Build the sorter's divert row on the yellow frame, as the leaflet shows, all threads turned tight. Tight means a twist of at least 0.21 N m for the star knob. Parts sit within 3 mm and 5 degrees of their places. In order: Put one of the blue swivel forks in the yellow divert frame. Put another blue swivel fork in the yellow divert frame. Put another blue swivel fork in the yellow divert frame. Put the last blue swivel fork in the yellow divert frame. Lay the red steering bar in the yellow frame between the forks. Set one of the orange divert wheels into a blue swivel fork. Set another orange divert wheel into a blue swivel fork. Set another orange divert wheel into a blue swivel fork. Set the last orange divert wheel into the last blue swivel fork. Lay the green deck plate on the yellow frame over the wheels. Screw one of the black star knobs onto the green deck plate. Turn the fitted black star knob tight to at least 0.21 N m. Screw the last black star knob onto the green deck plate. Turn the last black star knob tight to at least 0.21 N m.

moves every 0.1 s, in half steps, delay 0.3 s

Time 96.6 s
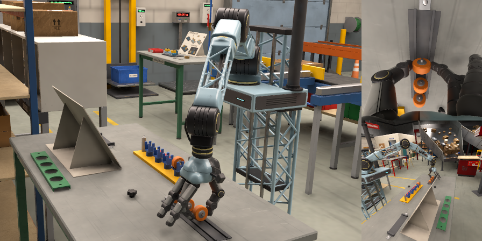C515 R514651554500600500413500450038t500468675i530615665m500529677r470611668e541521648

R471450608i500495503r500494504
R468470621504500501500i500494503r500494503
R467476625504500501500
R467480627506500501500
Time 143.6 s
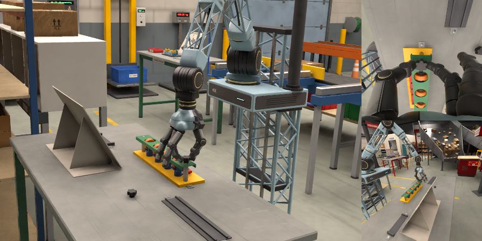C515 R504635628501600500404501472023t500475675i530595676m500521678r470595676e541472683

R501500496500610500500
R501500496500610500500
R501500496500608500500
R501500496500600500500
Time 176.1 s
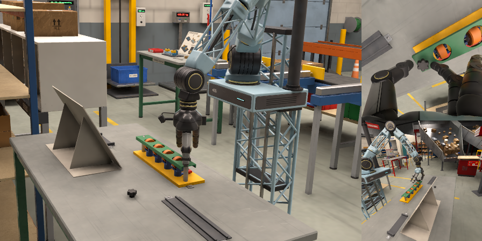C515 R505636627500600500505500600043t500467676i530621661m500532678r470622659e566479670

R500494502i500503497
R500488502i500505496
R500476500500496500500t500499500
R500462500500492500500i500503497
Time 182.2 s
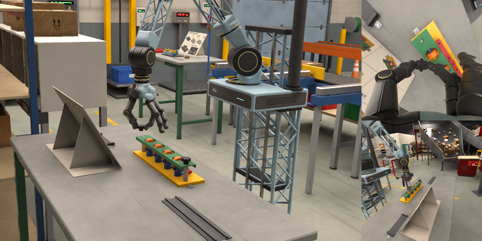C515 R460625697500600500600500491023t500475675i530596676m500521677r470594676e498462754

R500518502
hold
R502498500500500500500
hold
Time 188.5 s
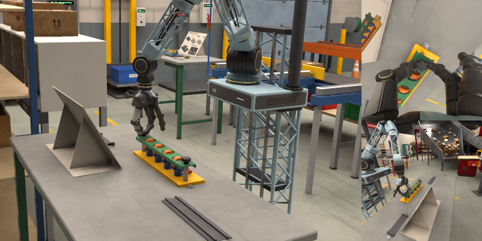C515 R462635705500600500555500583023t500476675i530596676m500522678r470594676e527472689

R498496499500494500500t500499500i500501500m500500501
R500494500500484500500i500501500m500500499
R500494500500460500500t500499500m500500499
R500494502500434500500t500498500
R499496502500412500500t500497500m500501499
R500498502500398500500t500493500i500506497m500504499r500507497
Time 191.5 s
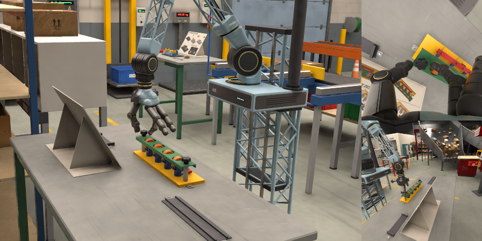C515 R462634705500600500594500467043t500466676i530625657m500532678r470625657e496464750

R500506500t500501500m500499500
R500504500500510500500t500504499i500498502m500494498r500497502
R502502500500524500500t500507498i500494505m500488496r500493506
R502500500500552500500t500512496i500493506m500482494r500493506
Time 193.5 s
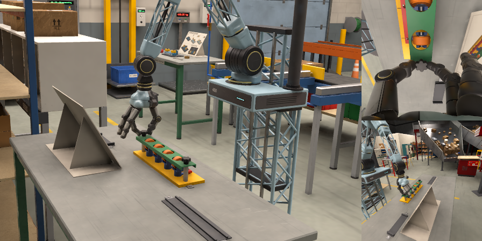C515 R462635705500600499403500476024t500475676i530598675m500522677r470595676e511463718

R500500498500614500500
R500498498500612500500i500498500
R500498500500612500500i500498500
R500500500500612500500
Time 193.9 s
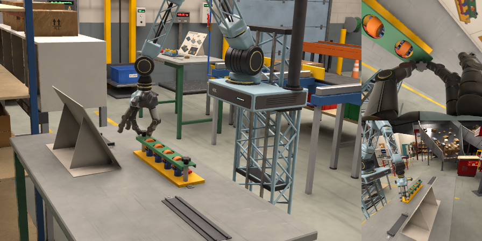C515 R462636705500600500418500558024t500475676i530597676m500522677r470594676e516465708

R500500500500610500500e531522443
R500498498500606500500
R500498498500598500500
R500498498500586500500
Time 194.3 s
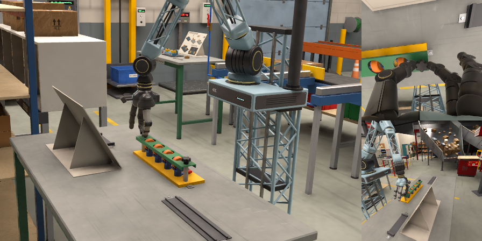C515 R462636705500600500486500599024t500475676i530595676m500522678r470594676e522468698

R500500498500554500500
hold
R500498500498502500500
hold
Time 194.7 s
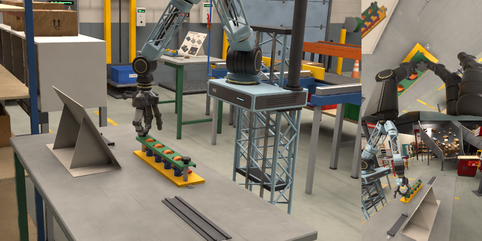C515 R462636705500600500551500586024t500476676i530595676m500523678r470594676e527472689

hold
R501498498t500507497m500486495
Rt500503499m500495498
R501496498500496500500t500499500m500500501
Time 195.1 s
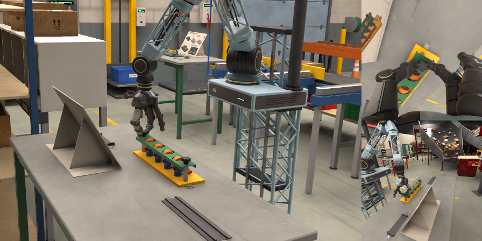C515 R462636705500600500554500584024t500476675i530595676m500523678r470594676e527472689

R500494498500488500500m500501500
R500492500500462500500t500499500
R500492502500434500500t500498500m500499499
R500494502500412500500t500496500m500501499
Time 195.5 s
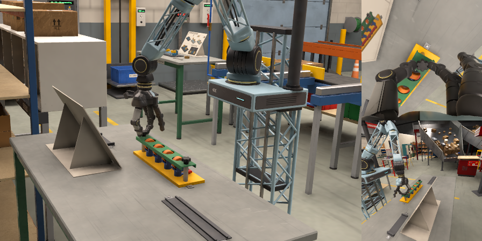C515 R462635705500600500553500585026t500476675i530595676m500525679r470594676e527472689

R500498502502400500500t500492500i500508496m500505499r500509496
R500500500502394500500t500490500i500516491m500507499r500517491
R500500500500392500500t500493500i500517491r500520488
R498498500500390500500t500497500i500519488m500502500r500519487
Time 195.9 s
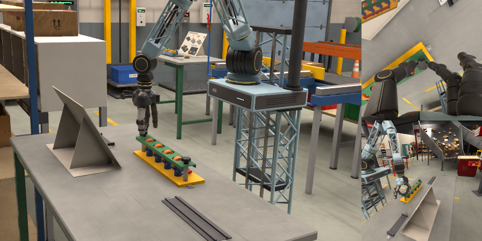C515 R462634705500600500496500600033t500472676i530596675m500528678r470596676e524467698

R500498502500390500500i500515489r500514489
R500500500500388500500i500511492r500510492
R500500502500386500500i500506495e476490545
R500500502500384500500
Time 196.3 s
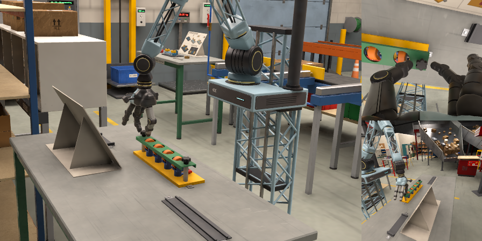C515 R461634705500600500426500567044t500466676i530618662m500533678r470619662e518464708

R502500500500382500500i500501499r500502499
R500500500500382500500
R499500502500380500500
R500500502500378500500
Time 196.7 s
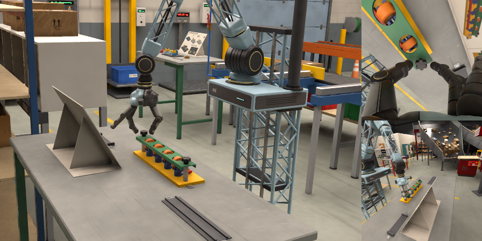C515 R462634705500600500401500490044t500466676i530624658m500532678r470624657e513462717

R502500500500378500500
R500500500500378500500r500502498
R500500500500378500500
R500500502500378500500
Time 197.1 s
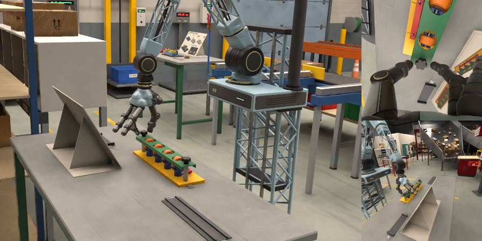C515 R462634705499600500444499417044t500466676i530624657m500532678r470623659e508461727

R500500502500378500500
R500500502500380500500r500503497
R500500500500384500500e477506543
R500500500500384500500
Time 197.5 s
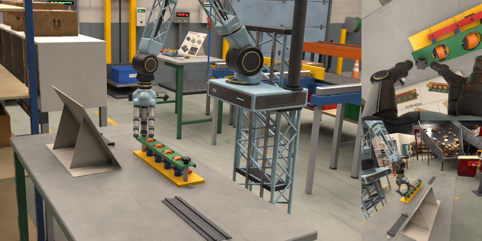C515 R462634705500600500530500404044t500466676i530624657m500532678r470623659e503462738

R500500500500392500500
R500502502500404500500r500502498
R500504500500428500500t500504500m500496500
R502506500500452500500t500508500m500493500
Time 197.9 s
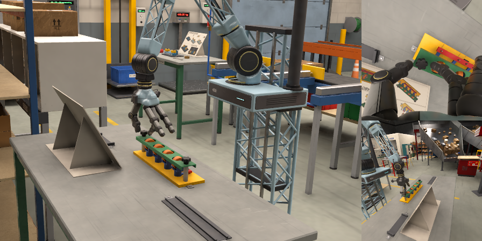C515 R462634705500600500586500450044t500466676i530624657m500532678r470622659e499463745

R500506500500476500500t500511500m500490500
R500506500t500508500
R500504500500508500500t500503499i500499501m500495499r500502498
R500500500500522500500t500506498i500493506m500491497r500499501
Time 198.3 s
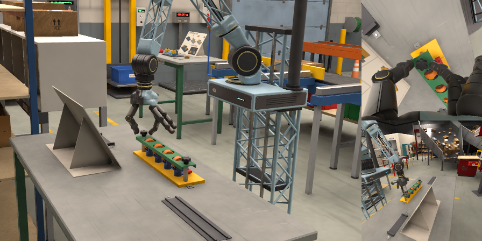C515 R462635705500600500600500496032t500472676i530624657m500526678r470622660e494465751

R500500500500550500500t500510496m500484494r500495504
R500500500500580500500i500492506r500493506
R500500498500602500500t500510497i500492506m500484495r500492506
R500500498500612500500i500492506r500492506
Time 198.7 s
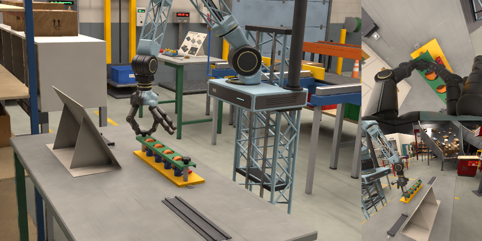C515 R462635705500600500598500479024t500475675i530620661m500523677r470619662e495465749

R500498498500618500500i500492505r500493505
R500500498500622500500i500492505r500494504
R498500499500624500500t500510497i500492505r500498501
R498500499500624500500i500492505r500498501
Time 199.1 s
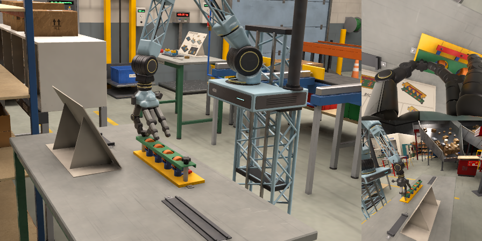C515 R462635705500600500555500416023t500475675i530611668m500522677r470610669e500463740

R498500499500624500500i500492505r500498501
R498500500500624500500i500494503r500496502
R498500500500624500500e530500445
R498500500500624500500r500496502
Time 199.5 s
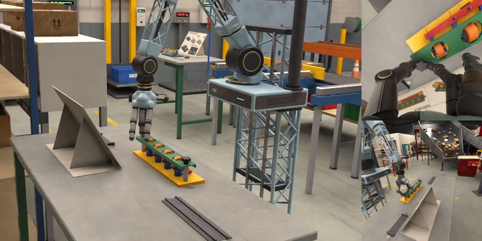C515 R462636705500600500469500405023t500475675i530601674m500521677r470607671e505462730

R498500499500624500500i500497501r500495502
R498500500500624500500
R498500500500622500500i500497501r500495502
R500500500500618500500m500486495r500495502
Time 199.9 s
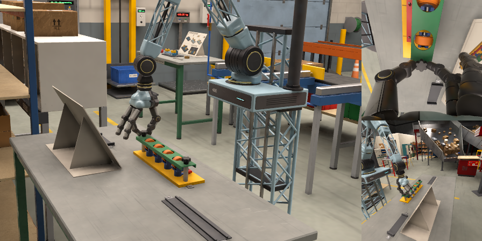C515 R462636705500600500406500466023t500475675i530597675m500521677r470602673e510463720

R500500498500616500500
R500500498500614500500
R500500498500612500500
R500500498500608500500
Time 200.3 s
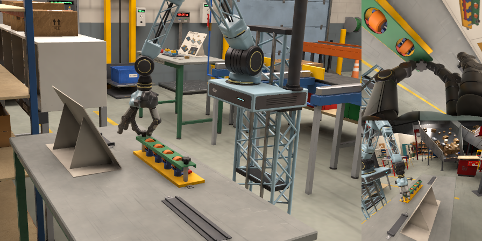C515 R462636705500600500413500549023t500475675i530594676m500521677r470596676e516465710

R500500498500608498500
R500500498500608500500e529522443
R500500498500606500500
R500500498500598500500
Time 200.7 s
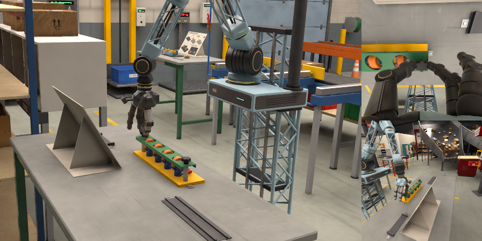C515 R462636705500600500475500597023t500475675i530594676m500522677r470595676e521467700

R500500498500588500500
R500500498500558500500
hold
hold
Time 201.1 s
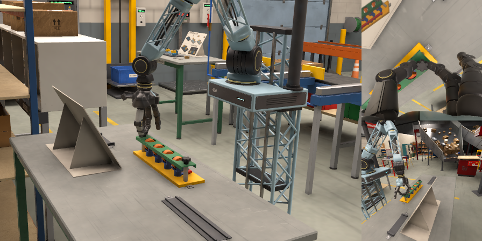C515 R462636705500600500545500590023t500477675i530594676m500523678r470595676e526472690

hold
R500500500500500500500
hold
hold
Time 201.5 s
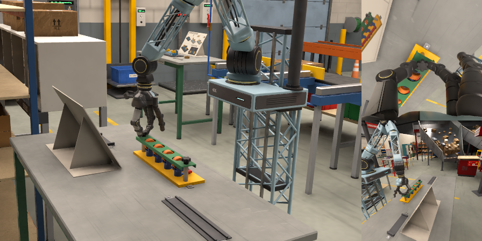C515 R462636705500600500554500584023t500477675i530594676m500523678r470595676e527473688

hold
Rt500506498m500488496
R500498498t500502499m500496499
R500496498500494500500t500499500m500501500
R500494500500484500500
R500492502500460498500t500498500m500499499
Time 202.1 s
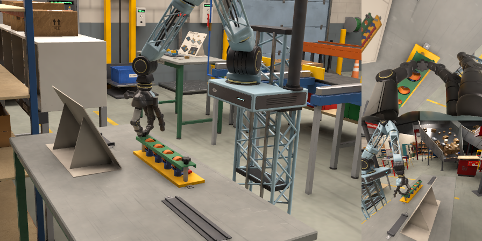C515 R462636705500600500555500584024t500477675i530594676m500524678r470595676e527473688

R500492502500434498500t500498500m500499499
R500494502500412500500t500496500m500502499
R500498502500398502500t500491500i500511494m500505499r500511494
R502500500500392500500t500489500i500517491m500507499r500517491
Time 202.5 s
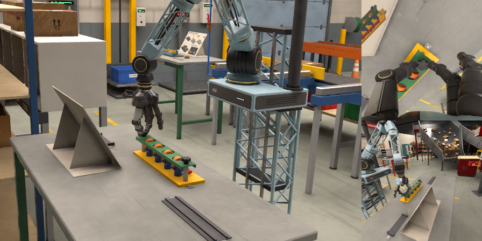C515 R462634705500600500531500595029t500475675i530594676m500527678r470595676e526470692

R500500500500392500500t500492500i500517491m500505500r500517491
R498500500500392500500t500497501i500516490m500502501r500515490
R500500502500390500500i500514489m500499501r500514490
R500500502500388500500t500501500i500511491r500511491
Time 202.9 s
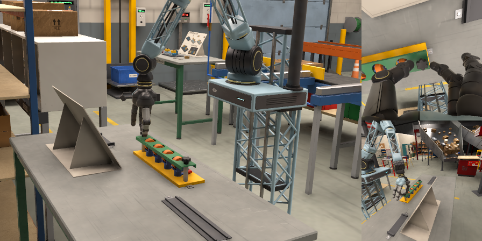C515 R461634705500600500458500591044t500466675i530609669m500533677r470609669e521466703

R500498502500386500500i500508494r500507494
R500500500500384500500r500502498
R500500500500382500500r500505496
R500500500500382500500r500505496
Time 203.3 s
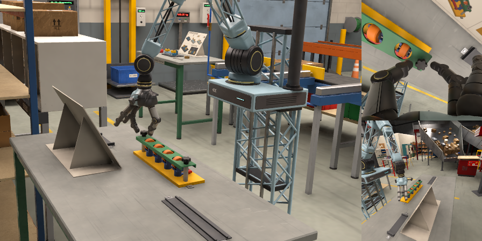C515 R461634705500600500405500532043t500466676i530623658m500532678r470621660e515463713

R500498502500380500500
R500500502500378500500
R500500500500378500500e477498541
R502500500500378500500
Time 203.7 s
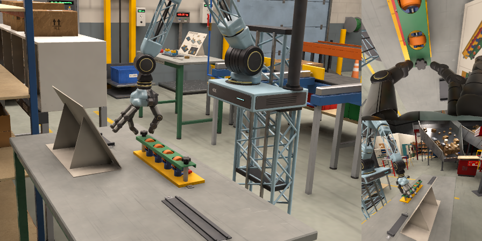C515 R461634705500600500414500449043t500466676i530625657m500532678r470624657e510462723

R502500500500378500500
R500500502500378500500
R499500502500380500500
R500500500500380500500
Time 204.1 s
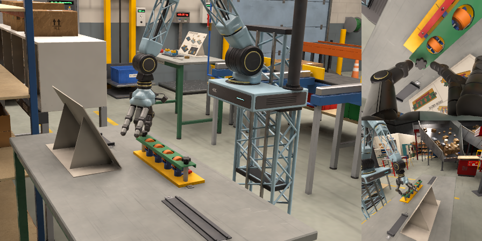C515 R462634704500600500475500403043t500466676i530625657m500532678r470623658e507461729

R502500500500382500500
R500500502500384500500
R500502502500392500500
R500504500500404500500m500499500
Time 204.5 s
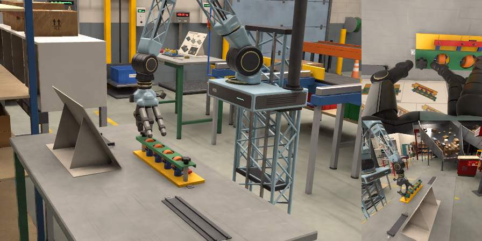C515 R462634704500600500567500425043t500466676i530625657m500532678r470623658e500463742

R500504500500428500500t500504500m500495500
R500504500500452500500t500507500m500492500
R500504500500476500500t500511500m500489500
R500506500t500501500m500498499
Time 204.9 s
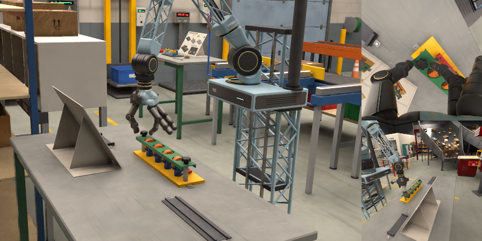C515 R462634705500600500599500485041t500467676i530625657m500531678r470623658e495465750

R500504500498510500500t500504499i500498502m500493498r500500499
R500502500498522500500t500506498i500493505m500488496r500496503
R500500500500548500500t500510497i500493506m500484495r500493506
R500500498500578500500t500510497i500492506m500483494r500493506
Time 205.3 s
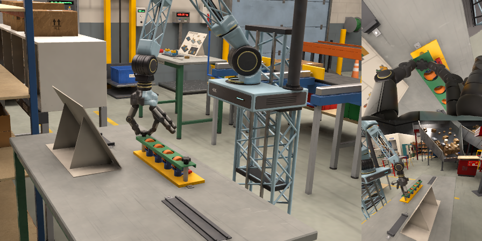C515 R462635705500600500600500494028t500473676i530624657m500524678r470623659e494466751

R500500498500602500500i500492506r500494504
R498500499500614500500t500510497i500492506m500483494r500495504
R498500499500620498500i500492505r500495503e528492446
R498500499500622500500i500492505r500494504
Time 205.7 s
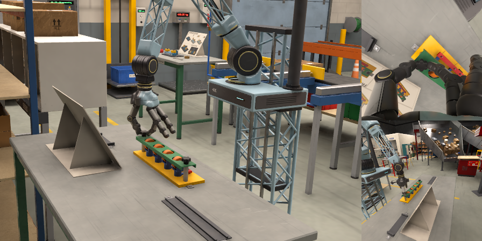C515 R462636705500600500585500447023t500475675i530615664m500521677r470613667e497464745

R498500499500624500500i500492505
R498500499500624500500i500492505r500495503
R498500500500624500500i500492504
R498500500500624500500
